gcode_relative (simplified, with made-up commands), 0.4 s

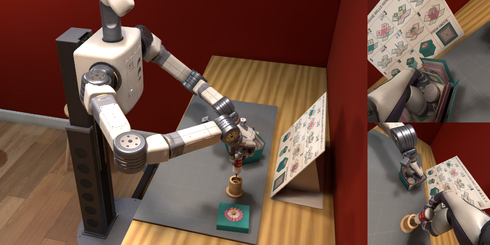R 577 -178 171, 0 2 -100, 50 86 1, 25, tips 15 26 124, 24 65 126, 6 66 125, -10 43 57, -21 41 52. L 580 51 33, -1 0 -100, -100 1 1, 34, tips 15 -13 124, 16 -81 126, 6 -43 74, -10 -41 64, -22 -40 57. Base. Camera 676 -1386 1123, -20 81 -55, 97 25 1

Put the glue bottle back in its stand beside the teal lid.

T1 G91 G1 X-0.4 Y-0.9 Z-12.8 A0.0 B0.0 C0.0 S9.1
T2 G91 G1 X-0.5 Y1.4 Z15.8 A0.5 B-0.2 C0.5 S34.6
T2 M100 (ring) 0.1 1.0 1.7
T2 M100 (little) -0.7 0.0 1.4
